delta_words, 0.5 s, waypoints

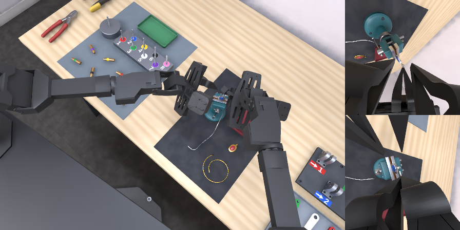R 201 635 310, -4 86 51, 24 -49 84, 0. L 144 632 321, 82 55 15, 33 -67 67, 29. Camera 771, 4 93 37, 100 -4 0

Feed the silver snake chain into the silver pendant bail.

R left 2 away 1 tipaway 0 L right 4 down 2 away 1 tipaway 0 close 19
